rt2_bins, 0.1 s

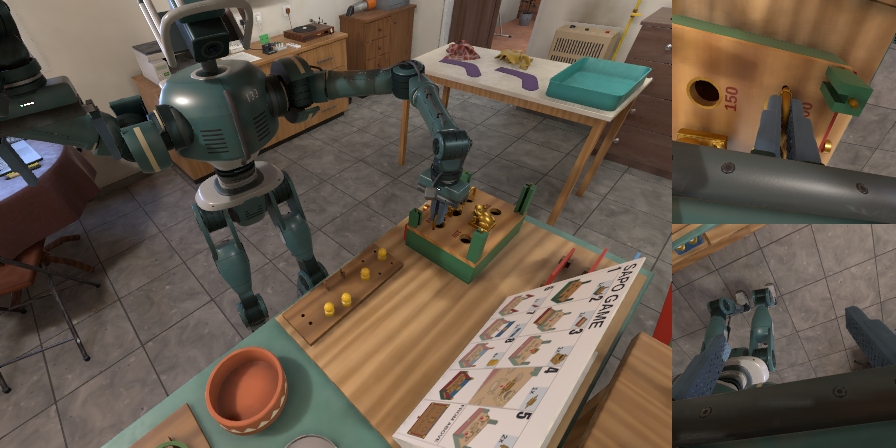R 328 -318 444, 0 0 -100, 0 -100 0, 110. L 535 334 125, 0 0 -100, -99 -17 0, 7. Base. Camera 954 -198 712, -64 36 -68, 54 84 -7

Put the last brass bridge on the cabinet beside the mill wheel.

0 128 128 128 128 128 128 0 128 128 125 128 128 128 255 128 128 128
